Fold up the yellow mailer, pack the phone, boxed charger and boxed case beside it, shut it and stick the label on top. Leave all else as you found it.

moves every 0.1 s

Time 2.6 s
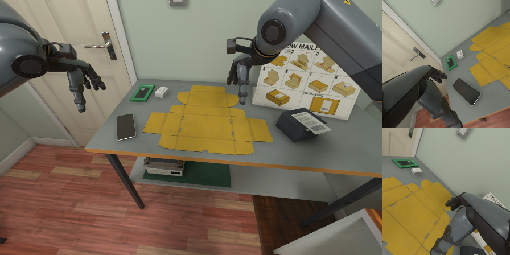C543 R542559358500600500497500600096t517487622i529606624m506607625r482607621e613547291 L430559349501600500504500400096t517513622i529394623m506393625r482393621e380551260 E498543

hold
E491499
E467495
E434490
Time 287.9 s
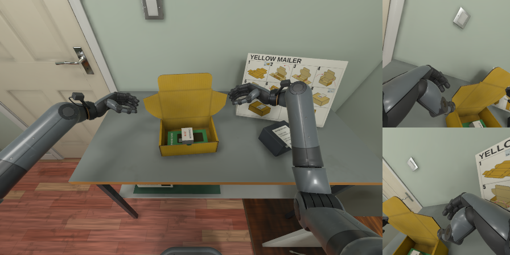C547 R551596382409540490490500599034t517522624i526572625m506572625r485572621e586606277 L448595371591540509510500400034t517479624i526428624m506428624r485428621e387585253 E500547

hold
L500499499
hold
hold
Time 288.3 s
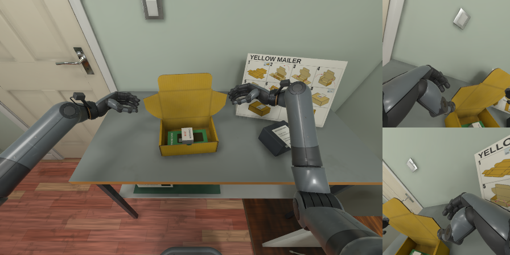C547 R551596382409539490490500599034t517522624i526572625m506572625r485572621e585606278 L448595371592539509510501401034t517479624i526428624m506428624r485428621e388586255 E500547

hold
L500501500
hold
R500499500
hold
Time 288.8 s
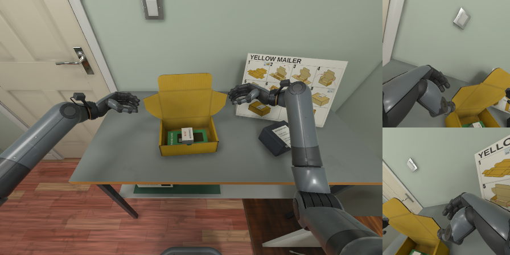C547 R551595382409539490490500599034t517522624i526572625m506572625r485572621e585606278 L448595371591539510510501401034t517479624i526428624m506428624r485428621e388586255 E500547

hold
hold
L501500500e503505500
Le510516500
Le516524500
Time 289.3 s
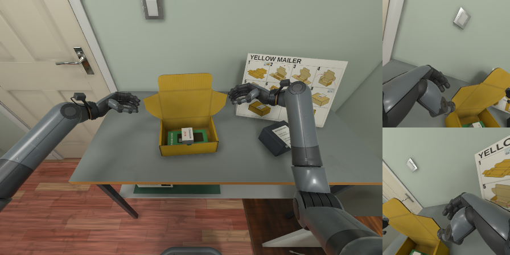C547 R551596382409539490490500599034t517522624i526572625m506572625r485572621e585606278 L448595372591539510510501401034t517479624i526428624m506428624r485428621e390589255 E500547

L501500500e519526501
L501499500e522526502
Le518520502
hold
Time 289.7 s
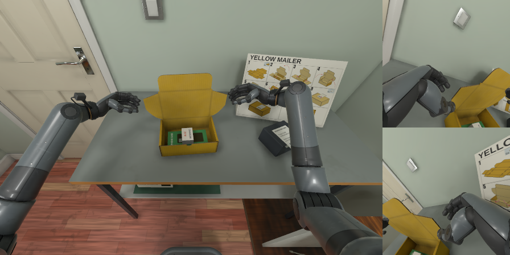C547 R551596382409539490490500599034t517522624i526572625m506572625r485572621e585606278 L448595371591539510510501401034t517479624i526428624m506428624r485428621e398600255 E500547

hold
hold
L500500500
hold
Re504499498
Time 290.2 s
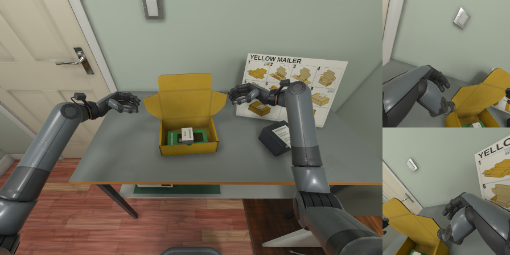C547 R551596382409539490490500599034t517522624i526572625m506572625r485572621e585606278 L448595372591539510510501401034t517479624i526428624m506428624r485428621e398600256 E500547

Re516495495
Re526490493
Re530487493
Re529485494
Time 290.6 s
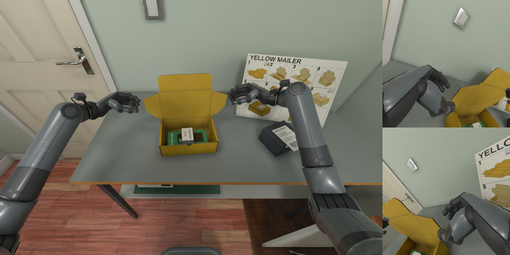C547 R551596382409540490490500599034t517522624i526572625m506572625r485572621e595602276 L448595372591539510510501401034t517479624i526428624m506428624r485428621e398600256 E500547

Re527483495
Re523483496
R500500500
hold
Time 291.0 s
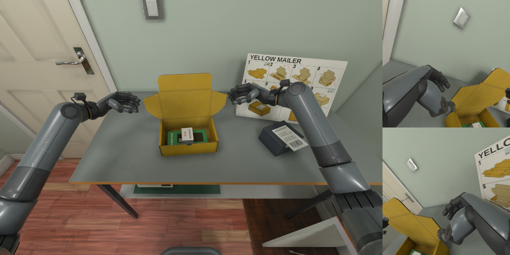C547 R551596382409540490490500599034t517522624i526572625m506572625r485572621e604596275 L448595372591539510510501401034t517479624i526428624m506428624r485428621e398600256 E500547

hold
hold
R489500498t500505500i500496500m500495500r500496500 L508500501t500495500i500503501m500504501r500505500
R477500497500501500500 L516500502t500494500
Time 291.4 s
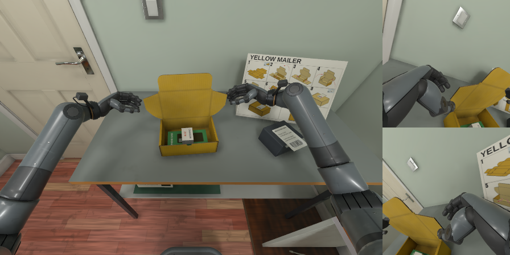C547 R548596382409540491490500599030t517523624i526570625m506569625r485571621e603597275 L450595372591539510510501401031t517477624i526429625m506429625r485430621e398600256 E500547

R473500497t500505500i500496500m500494500r500495500 L519499502t500494500i500504500m500505500r500505500
R476499497t500504500i500496500m500494500r500495500 L518499502t500495500i499507500m500506500r500505500
R485499498t500504500i500496500m500494500r500496500 L518500502t500495500m500506500r500505500
Ri500496500m500494500r500495500 L516500502t500495500i499506500m500505500r500505500
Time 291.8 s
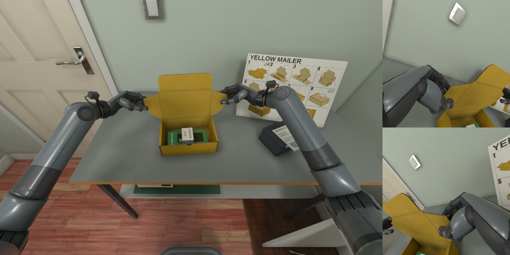C547 R539596381409540491491500600018t517529624i525565625m506562625r486565621e602598275 L458595373592539510510500401017t517470624i525436625m506436625r486436621e400601258 E500547

Rt500504500i500495500m500494500r500495500 L510500501t500495500i499507500m500506500r500505500
Rt500504500i500495500m500494500 L504500500t500495500i499507500m500506500r500505500
Rt500504500i500495500m500494500r500495500 Lt500495500i499507500m500506500r500505500
Rt500504500i500495500m500494500r500495500 L499500500500501500500t500495500i499506500m500506500r500506500
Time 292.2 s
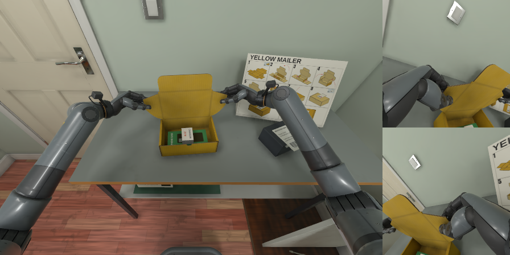C547 R539596381409540491491500600008t517533624i525560625m506555625r486559621e601598275 L460595373592539509510501401005t517465624i524444626m506443625r486442621e401602259 E500547

Rt499504500i500495500r500495500 Lt500494499i500501499m500506499r500506500
Rt499505500i500495500m500497499r500495500 Lt500494500r500506500
Rt499500500i500495500r500495500 Lt500497499i500505499m500502499r501506500
R500500499500501500500t500502499i500499500m500498499r501494500e504498497 L500500498500498500500t501490496i499509498m500503498r500503499
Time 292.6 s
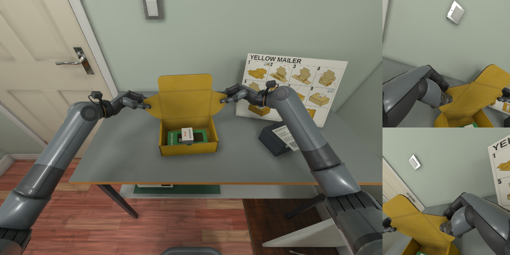C547 R539596381409540492491500600002t517535624i524554625m506553625r487553621e601598275 L460595373591539509510501400000t517462624i524446625m506446625r487447622e401601259 E500547

R501501494500508500500t501508497i500497498m500496498r501494500e508503485 L502501494500491500500t502483493i499513496m500505497r500504498
R501501489500516500500t502515495i500494497m500494498 L503501489500485500500t502481492r500505498
R499500485500519501500t502519493i499492496m500494497r500496498 L504500485500482500500t502481493i499511496m500505498r500504498
R498500485500519501500r500495498 L506500486500481500500
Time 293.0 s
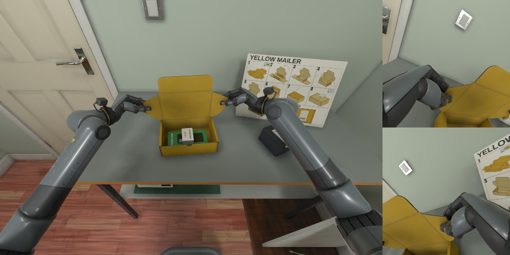C547 R540596377409540513514500599000t517537623i524551623m506552625r487552622e605602265 L460595369587540529532501405000t517462623i524448625m506447624r487447622e404607251 E500547

R496500486500519501500i500495498m500494497 L508500488500481499500
R493500486500519501500r500495498 L510500488500480499500
R490500485499519501500 L513500487500480500500
R488501485499519501500i500494498 L515500488500481500500
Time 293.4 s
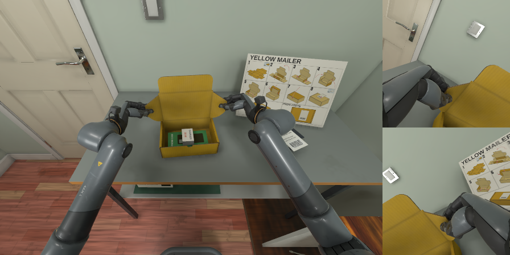C547 R538596372417540538542500591000t517537623i524552623m506551625r487550621e595613254 L463596365574540554559501419000t517461623i524447626m506447624r487448621e423619242 E500547

R486501486500519501500 L517500489500481499500e553516488
R486500489500518501500 L517499491500483499500i499513495r500502499e539509491
R490500493500511501500 L513499495500489499500e520504496
R494500498500503501500t502517494i499492496 Le506501500
